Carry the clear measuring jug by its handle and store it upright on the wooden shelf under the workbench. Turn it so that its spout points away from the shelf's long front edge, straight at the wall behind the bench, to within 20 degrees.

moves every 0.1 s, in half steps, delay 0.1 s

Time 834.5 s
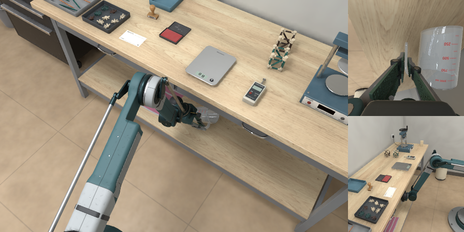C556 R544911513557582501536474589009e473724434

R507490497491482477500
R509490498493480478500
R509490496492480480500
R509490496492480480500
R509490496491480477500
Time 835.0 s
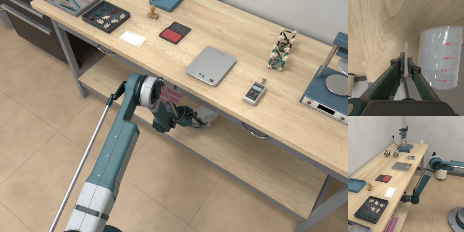C556 R546908512572569507513477596009e469728436

R511492496491480477500
R511492496491482479500
R509490498491482479500
R507492497492484480500
R506494499496486483500
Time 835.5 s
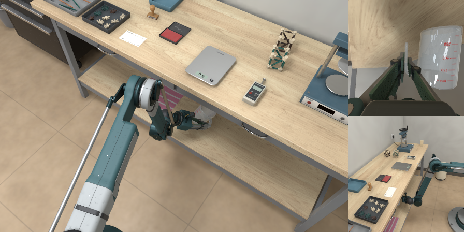C556 R549905511582555517489486598009e468733437

R506496499495488485500
R504496499496490489500
R502498499498494491500
R500498500501496496500
R500500500
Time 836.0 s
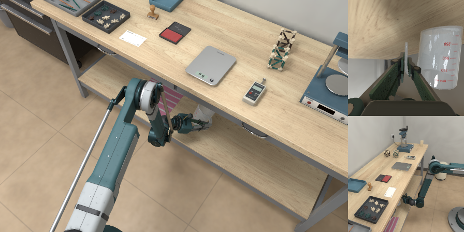C556 R551904511586545524477492597009e468737437

hold
hold
R500500500496498499500
R500500500492496498510
R500500500496498499509
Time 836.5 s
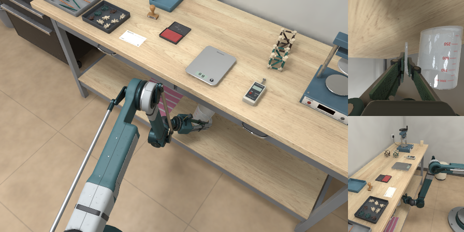C556 R551904511586545524476494597009e468738437

hold
hold
hold
hold
R500502500
